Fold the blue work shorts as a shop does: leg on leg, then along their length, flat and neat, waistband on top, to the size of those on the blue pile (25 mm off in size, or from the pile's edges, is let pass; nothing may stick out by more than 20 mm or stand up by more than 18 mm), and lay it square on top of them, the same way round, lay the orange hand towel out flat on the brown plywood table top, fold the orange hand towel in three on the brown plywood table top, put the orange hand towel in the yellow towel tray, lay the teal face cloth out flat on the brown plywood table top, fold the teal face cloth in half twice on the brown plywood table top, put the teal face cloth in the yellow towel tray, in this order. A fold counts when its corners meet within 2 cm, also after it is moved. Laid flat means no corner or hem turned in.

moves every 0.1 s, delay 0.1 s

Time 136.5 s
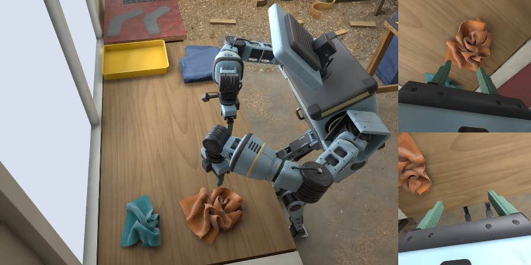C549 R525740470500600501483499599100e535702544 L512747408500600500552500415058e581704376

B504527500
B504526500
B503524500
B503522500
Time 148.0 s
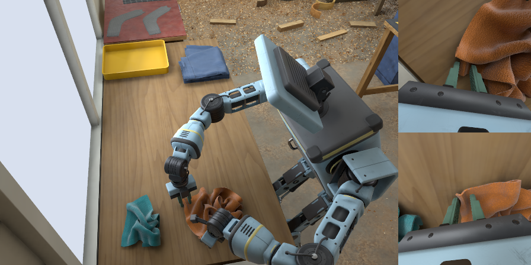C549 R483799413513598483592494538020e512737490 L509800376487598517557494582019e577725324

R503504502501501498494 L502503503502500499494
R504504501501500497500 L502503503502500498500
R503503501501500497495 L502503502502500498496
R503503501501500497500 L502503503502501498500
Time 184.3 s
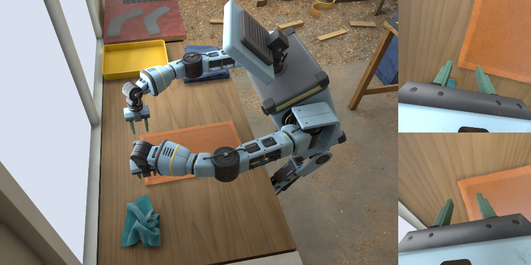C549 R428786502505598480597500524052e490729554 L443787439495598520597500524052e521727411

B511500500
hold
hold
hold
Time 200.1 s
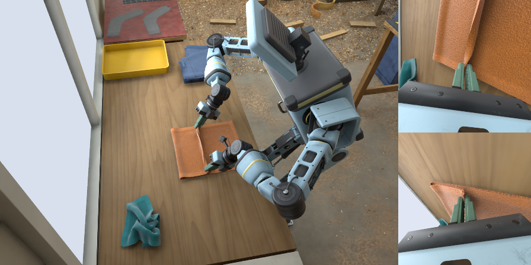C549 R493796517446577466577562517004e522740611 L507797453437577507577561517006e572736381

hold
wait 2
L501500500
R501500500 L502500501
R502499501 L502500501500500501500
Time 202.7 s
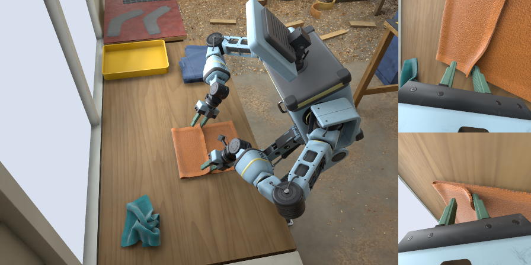C549 R493794517448579467579559518036e521738611 L506794453439579508579559518036e572735381

R516502503503500487500 L516502504502500487504
R514502503504500486500 L515503503503500486500
R514503504504500485500 L514503503503500485500e497489500
R516502504503500486500 L515502504503500485500
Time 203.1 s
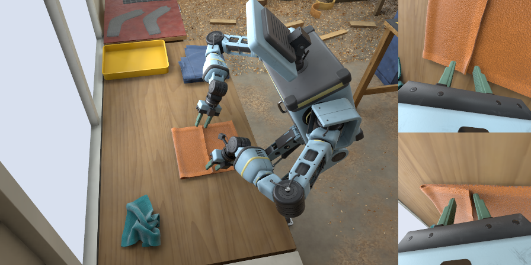C549 R499794518464589471589542520039e520736610 L513796454455589511589542520040e572733380

R518501504503500487504 L518501505503500486503
R521500505503500488500 L521500505503500488500
R524499505503500489500e499494501 L524500505503500489500
R525500506502500490500 L526500505502500490500
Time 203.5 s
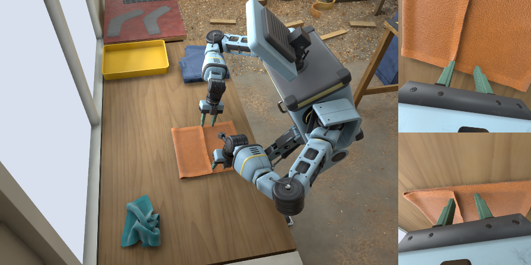C549 R508795520482595475595523521043e520735610 L521796456473595515595523521043e571730381

R525500506502500491500 L525500505502500492500
R525500505501500494500 L524500505501500494500
R523500505501500496503 L523501505501500496503
R522501505501500497500 L523501505501500497500e503499499
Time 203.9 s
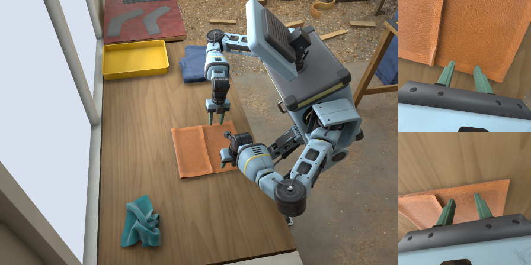C549 R519795522493597477597512521045e520734611 L532796458484597517597512521044e572730380

R523501505501500497500 L523501504501500497500
R523501505501500497500 L523500504500500497500
R523501505501500496500 L523501504500500496500
R523500505501500496500 L523501504501500496500
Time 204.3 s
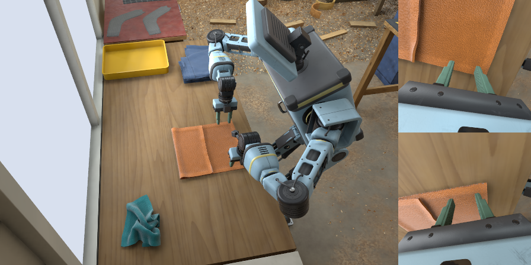C549 R529795524497598478597508521046e521735612 L542796460488598518597508522046e574730379

R522500505500500497500 L523502503501500497503
R518501503500500498500e500500501 L519501503500500498500
R513501502501500498500 L513501502500500498500
R507500501 L506501501
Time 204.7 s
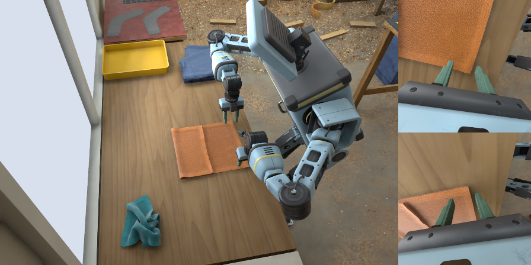C549 R537796526501598479598503521046e522736613 L551796462492598519598504522049e576731378

hold
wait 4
R500503501 L500502500
R500505501499500501500 L500504500500500501500
R500506501 L500505500
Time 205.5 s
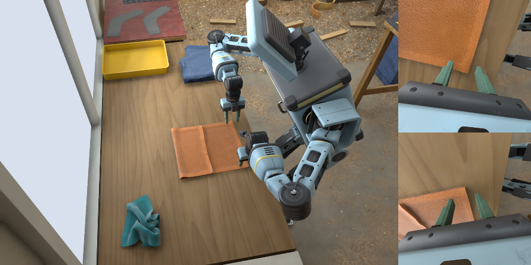C549 R538796526502598479598503521046e522736613 L552797462493598519598503522049e576732378

R500505501 L500504500501500501500
R500503501500500501500 Le502499499
R500501500
L500500500
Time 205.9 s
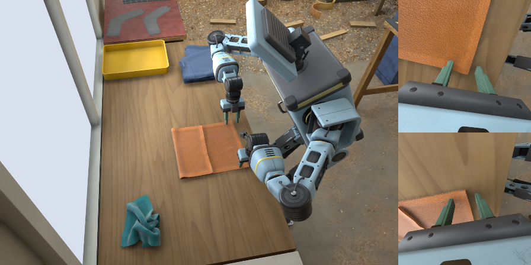C549 R538798527501598479598504521046e522737614 L552799462492598520598504522049e577733377

hold
hold
R500501500 L500501500
R500502500 L500502500
R500503499 L500503500
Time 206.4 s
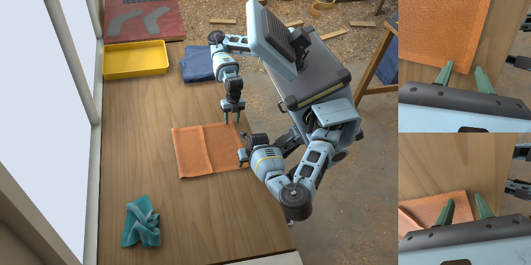C549 R538798527500598479598504521046e522737614 L552799462492598520598504522049e577733377

R500503499
R500503499 L500502501
R500502500 L499502501
R500502500 L499503500
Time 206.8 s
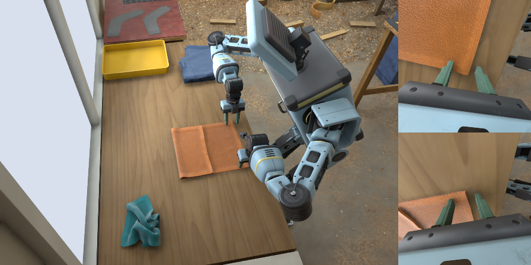C549 R538799526500598479598505521046e522738613 L552800462492598520598504522049e576733378

R500503500 L500503500
hold
hold
hold
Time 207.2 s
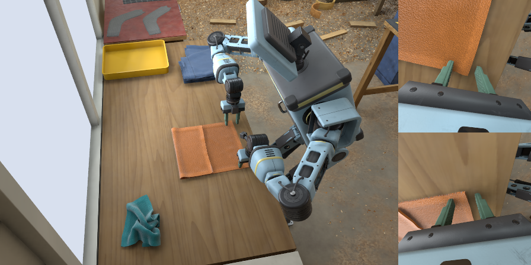C549 R538800526500598478598505521046e522738613 L552800462491598520598504522049e576734378

R499502499500500499495 L499502500500500500492
R498502499 L497502500
R497502499500500499493 L496502499500500500487
R496502499 L496502499
R496502499500500500493 L496502499500500500493
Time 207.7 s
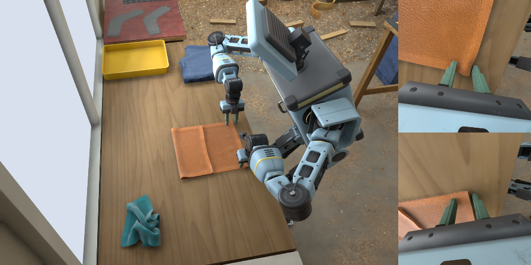C549 R537800526500598478598505521034e522738613 L551800462491598520597505522034e576734378

R495502499 L495502499
R496502499500500501493 L496502499499500501494
R495503499 L496502499
R496503499500500502493 L496502499500500502493
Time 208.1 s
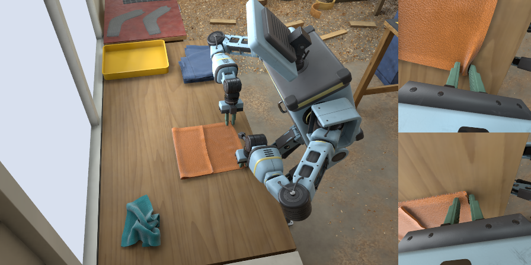C549 R536800526499598478597506521021e522738613 L549800462489598519597506522020e576733378

R496502499500500502500 L495502499500500502500
R496502499499500502494 L496502499499501502495
R495502499499500503500 L496502499499500503500
L497502500499500503500
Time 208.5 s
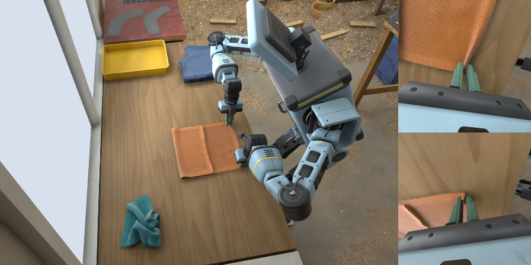C549 R534800525496597477597509522008e522738613 L548800461486597519597509521009e576734378

R499503500500500501500
R499503500 L499502500500500500500
hold
R499502500
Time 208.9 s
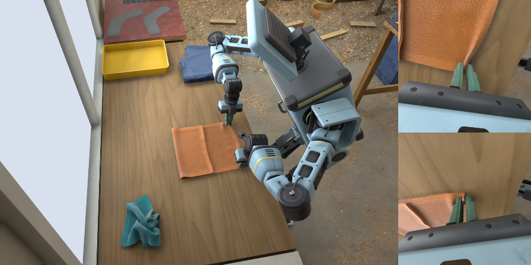C549 R534800525494597477597511522008e522738613 L547800461484597518597512521009e576734378

L500503500
R499503500
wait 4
R499502500
hold
R499503500
L500502499
hold
L499503500
hold
hold
R499502500
L500502500
R499503500
hold
hold
L499503500
hold
hold
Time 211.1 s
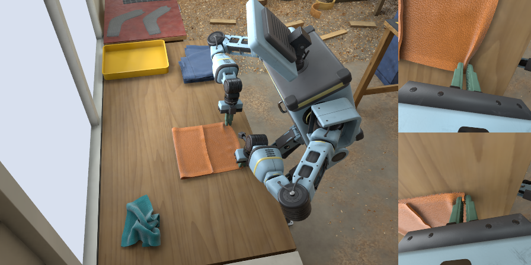C549 R534800525494597477597511522008e522738613 L547800461484597518597512521009e576734378

hold
hold
L500502500
hold
hold
L499503500
hold
hold
hold
L500502500
hold
hold
L499503500
hold
hold
hold
L500502500
hold
hold
L499503500
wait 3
L500502500
hold
hold
L499503500
hold
hold
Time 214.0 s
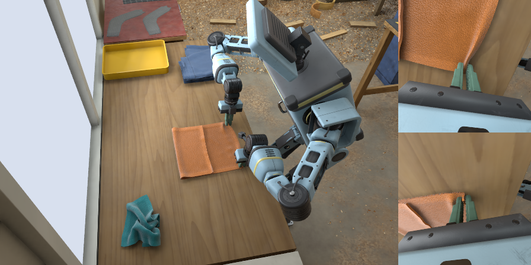C549 R534800525494597477597511522008e522739613 L547800461484597518597512521009e576734378

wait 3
R496497499501500499500 L497498499500500498500
R493491499501501497500 L494492498501500496500
R489484498502501494495 L490485498501500493495
R487479498502500492500 L487479497502500491500
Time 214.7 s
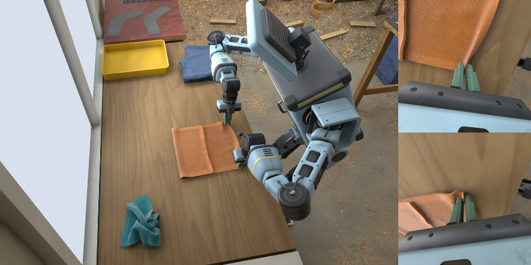C549 R532797525497598478597508521006e522737613 L545798461488597519597508521007e576733378

R485477496502500490500 L485477497503500490500
R484478496502500489500 L484478497503500489500
R482479496503500489500 L483478497502500489500
R481480496503500490500 L482479496502500490500
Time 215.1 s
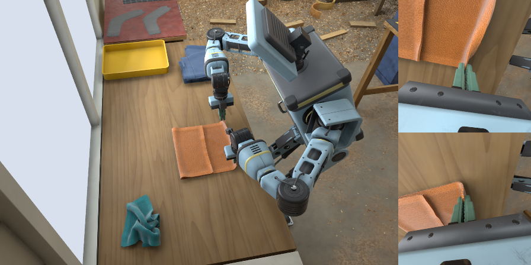C549 R525787523512598481597492521003e520732611 L539788459503597522597492521004e573727379

R481481496502500491500 L481480496502500490500
R481482496502500491500 L481482496502500491500
R484487496502500492500 L484486497502500493500e490493508
R488490497501500494500 L488490497501500494500
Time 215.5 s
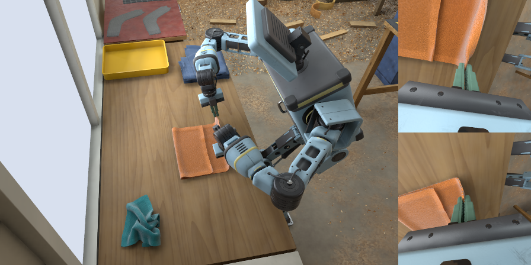C549 R517779522525595484595478521003e518729607 L531780458517595525595478521004e568724382

R494495499 L494496498
R498499500
L500500500
hold
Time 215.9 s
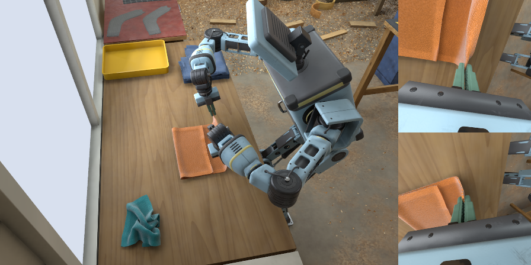C549 R515777521529595485594474521003e517727604 L528778457520595525594474521004e566723384

L500500500
hold
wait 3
B502500500
B511500500
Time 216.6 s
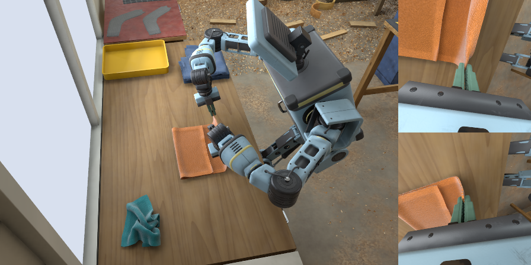C549 R515777521529595485594475521003e517727604 L528778457520595525594474521004e566723384

L499500500501500499500 B527500500
B541500500
B547500500
B543500500
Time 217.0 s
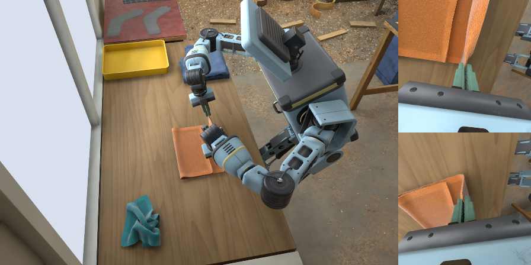C549 R505776519528595485595475521003e507727602 L519777455520594526594474521004e556723382

B531500500
B514500500
hold
hold
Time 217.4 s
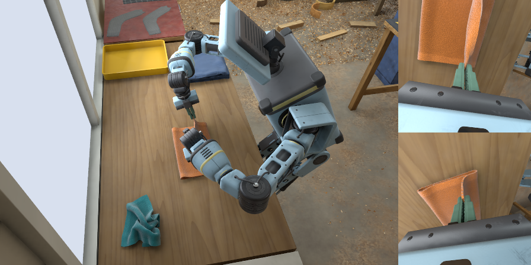C549 R490777516529594485594474521003e493727600 L504778452521594526594473520004e542723379

hold
hold
L499501500
hold
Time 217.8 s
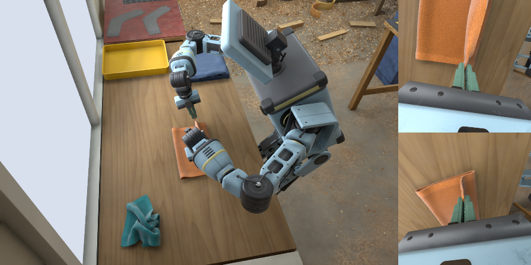C549 R492777517529595485595475521003e494727600 L505778452521594526594474520004e543723379

hold
L500500500
hold
hold
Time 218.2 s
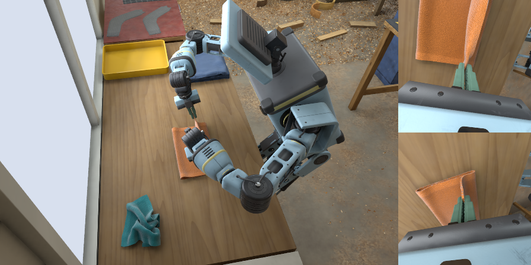C549 R492777517529595485595475521003e494727600 L505778452521594526594474520004e543723379

R496502499500500498500 L496501499500500498500
R492504497501500496500 L492504498501500496500
R487507496502500493500 L488507496502500493500
R485509495502500491500 L485509495502500492500
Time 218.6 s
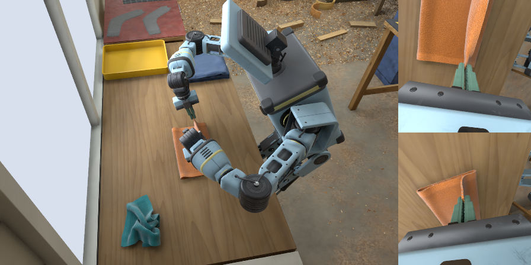C549 R490778516531594485594472520003e493728598 L503779452524593527593471520004e542724380

R484510495502500491500 L484510495501500491500
R484511496502499491500 L484511496501500491500
R484511496502499491500 L484511496502500492500
R484513496502500492500 L485512497502500492500
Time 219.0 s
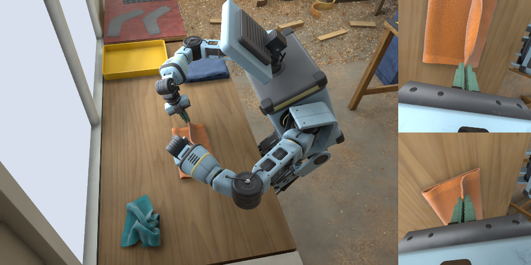C549 R483782514544589488589459520003e491732591 L497783450535589529589458519004e536727386

R485513496502500493500 L485513497501500492500
R486513497502500493500 L486514497501500493500
R489512498502500494500 L489512498501500494500
R492509499501500496500 L492508498501500496500
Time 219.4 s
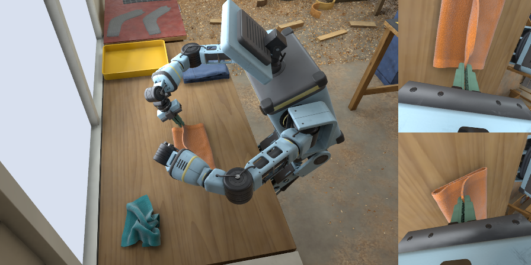C549 R476787513554583491583448519003e489736581 L490788449546583531583448518004e531732393

R497504499500500498500 L496504499501499498500
hold
R500500500 L500500500500500500500
hold
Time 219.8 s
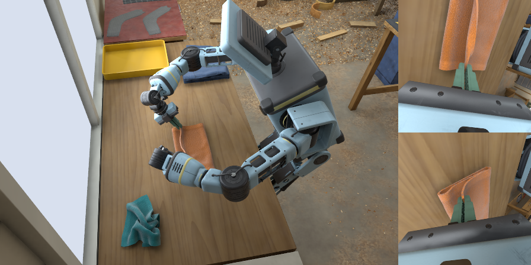C549 R474790512558581491581444518003e489737578 L488790448549581533581444518004e529734395

hold
R498501500501500499500 L500501500500500499500
R495503500501500497500 L500502500500500497500
R491505499501500496500 L499504500500500496500
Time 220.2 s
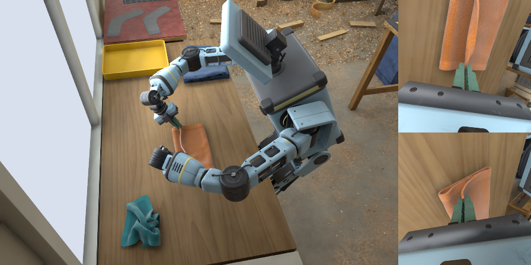C549 R474790512558581492581444518003e489737577 L488791448549581532581444518004e528734396

R489506499501500496500 L497505500501500495500
R489506499502500495500 L495506499501500494500
R490506498502500494500 L494506499501500494500
R492505498501500494500 L494505499501500495500
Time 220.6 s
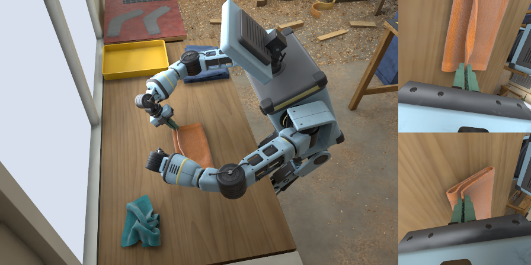C549 R470792512564577493577438517003e489739570 L487793448555577533577438517004e526736400

R494503499501500496500 L495503499501500495500
R497501499501500498500 L497501499
hold
R500500500
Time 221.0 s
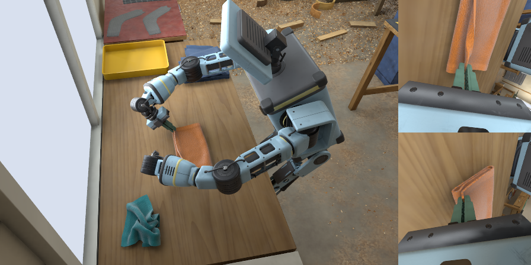C549 R467793511568573494573433516003e489740561 L484794447560573534572433516004e523738405

hold
hold
R502500501 L500501500
R504500502
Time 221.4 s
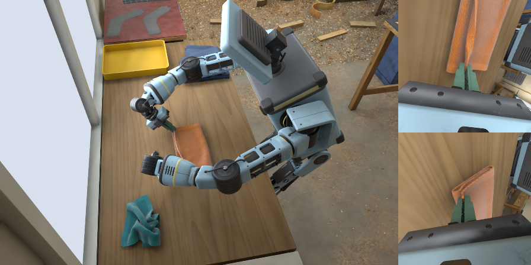C549 R467793511568573494573433516003e489740561 L484794447559573534572433517004e523738405

R505500502 L500501500501500500500
R505500501
R505500501499500499500
R504500501
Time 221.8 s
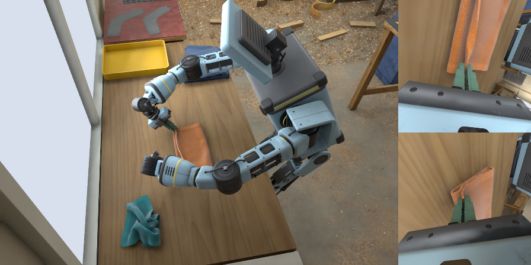C549 R469793512568573494573433516003e489741564 L484794447559573535573433516004e523738405

R503500501 L500500501
hold
hold
hold
R501499500501500500510 L502499500500500500510
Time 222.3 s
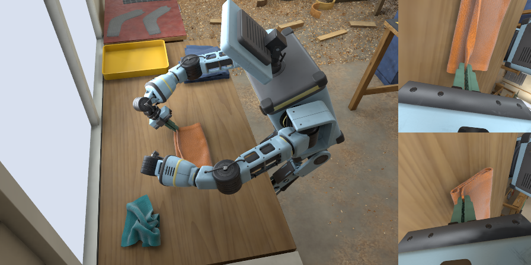C549 R470793512569572493572433516003e489741566 L484794448559573535573433516004e523738405

R503497501501500501522 L504497500500500500521
R504496501 L504495500
R504495501500500500515 L504495501500500500512
R504495501 L504496501
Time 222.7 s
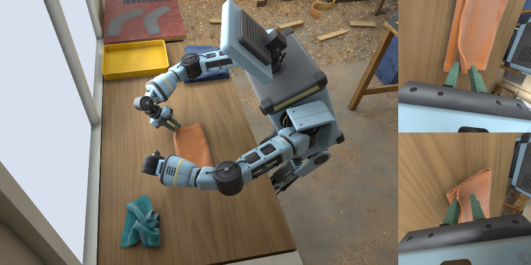C549 R471792513568573494573433516031e489740568 L486793448559573535573433516032e524737403

R504496501 L503496501
hold
L501499500
hold
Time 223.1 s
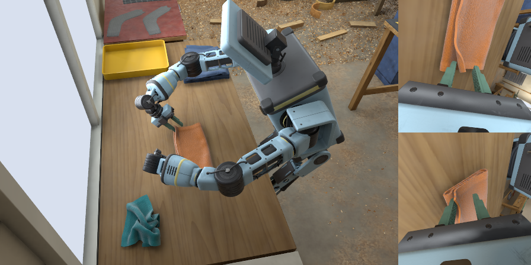C549 R473791513568573494573433516036e489740570 L487792448559573534573433516036e525737402

L500500500
L499500500
R496499499499500502500 L496499500500500502500
R492499498498500505503 L492499499499500505503
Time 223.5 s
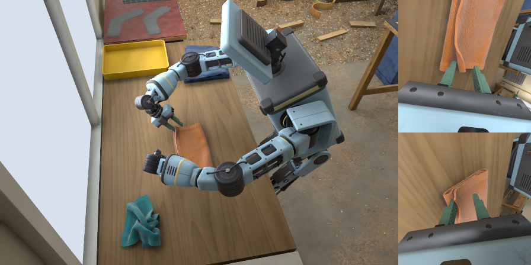C549 R473791513568573494573433516036e489740570 L487792448559573534573433516036e525737402

R488500497498500509500 L488499497498500508500
R486501497497500512500 L486501497497500512500
R486501497497500514500 L486502497497500514500
R487502497497500515500 L486502497497500515500e505489490
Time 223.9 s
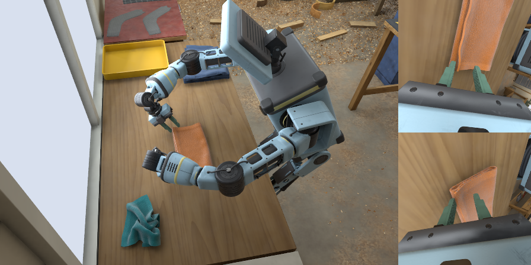C549 R467791512557582491582445518039e489738571 L482792447548582532582445518039e525735401

R486503496496500515500 L486502496497500515500
R485503496496500515503 L485502497496500515503
R485502497497500514500 L485503497496500514500
R485501497497500514503 L485501497497500514505
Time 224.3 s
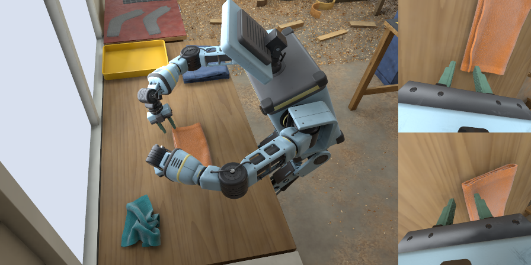C549 R461792510537592487592466521042e489735577 L475793446528592527592466520042e527731397

R487499497497500511500 L487498497498500511500
R490494497498500507503e499492503 L489494497499500507503
R490489498499500505500 L491489498499500505500
R491485499499500505500 L492485498499500505500
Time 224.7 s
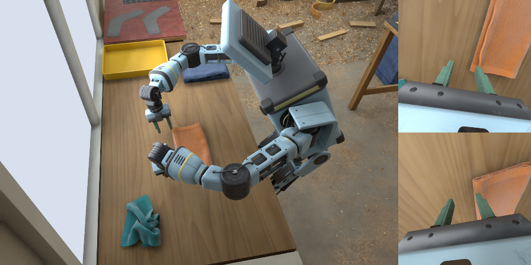C549 R456790509523596484596480522048e489733579 L470791444515596525596480521048e529729395

R494485499499500504500 L493485499499500504500
R496488499499501503500 L496489499499500503500
R498494499 L498494500
L499498500500500501503
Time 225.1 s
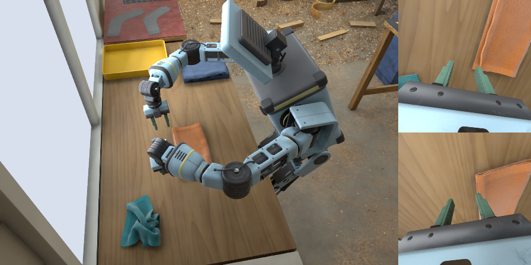C549 R453785508518597482597486521048e488729580 L467786444510597523597485521048e529726394

hold
hold
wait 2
R501500499500500500503 L500500503497500499500
R503500497499500501504 L500501506493501499500
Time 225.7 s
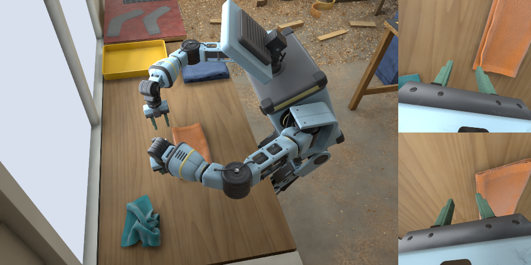C549 R453785508518597482597486521048e488729580 L467786444509597523597486521051e529726394

R506501495498500501500 L501501510489502498500
R508501494498501500500 L502501512487502498503
R509501494498501500500 L503501512486502498500
R510502494497501500503 L506502511485502498500
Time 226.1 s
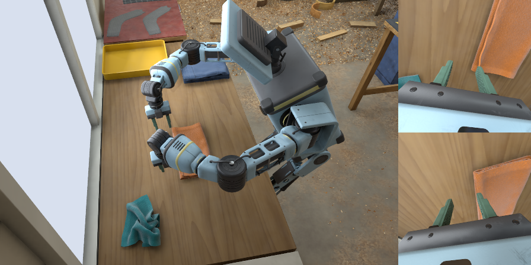C549 R455785506517597480597487521052e489730581 L468786448512599509597487521054e525723400

R511502496 L508502509485502498500
R512502498498501501500 L508502508485502498503
R512503499497501501500 L510503505485503498500
R512505500 L511504504486503498500
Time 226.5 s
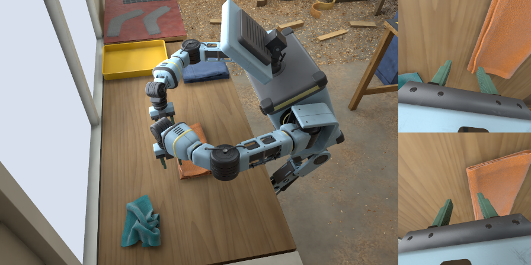C549 R460786504516596477597489520055e489731584 L471787452515598486597488521057e520720409

R513507501498500500500 L512506503489502498500
R514510501499500500503 L513510503493501498500
R512511503 L512512501496500499500
R509510502 L510510502e500500500
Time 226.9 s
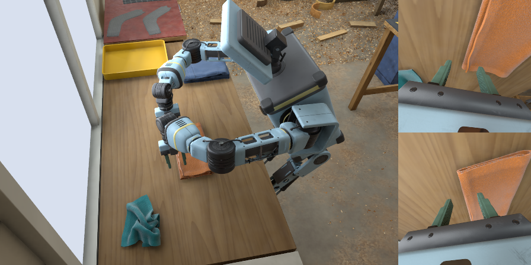C549 R466789505515595474597490520057e490733588 L476790453517594469597489520057e517720415

R506507501 L505506501
hold
L500501500
hold
